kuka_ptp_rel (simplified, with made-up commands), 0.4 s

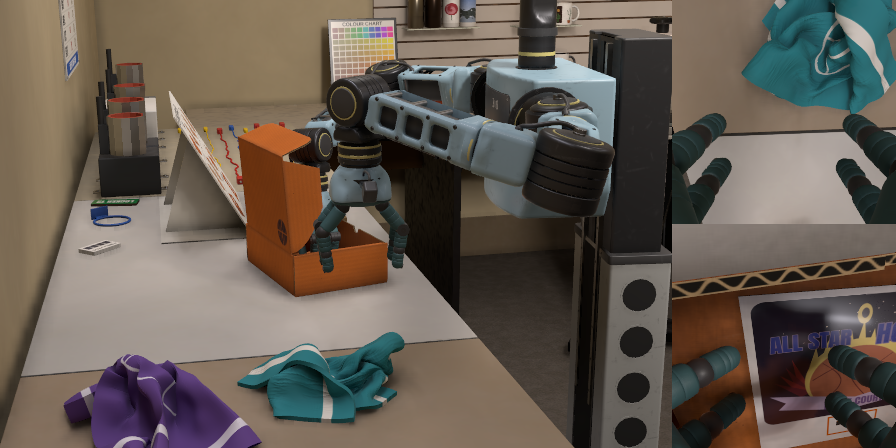R joints 90 54 -106 112 91 -69 -48, 420 -171 11, -4 15 -99, -26 95 15, 54, tips 19 -35 118, 19 35 118, -19 36 119, -19 -35 118. L joints 86 83 -72 125 -82 102 47, 370 326 166, 0 0 -100, 100 8 0, 81, tips 19 49 131, 19 -48 131, -19 -48 131, -19 48 131. Torso joints 648. Base. Camera 458 1659 575, -4 -96 -26, -100 4 -2

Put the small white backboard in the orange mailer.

R: PTP_REL {A1 0.57, A2 -0.21, A3 0.06, A4 0.51, A5 -0.56, A6 -1.12, A7 1.03}
R: GRIP(66.4)
R: SET_thumb({thumb_x 0.0, thumb_y -2.5, thumb_z 1.3})
R: SET_middle({middle_x 0.0, middle_y -2.9, middle_z -1.6})
R: SET_ring({ring_x 0.0, ring_y 1.7, ring_z -0.6})
L: PTP_REL {A1 0.00, A2 0.08, A3 0.01, A4 0.05, A5 0.02, A6 -0.02, A7 -0.03}
L: GRIP(80.6)
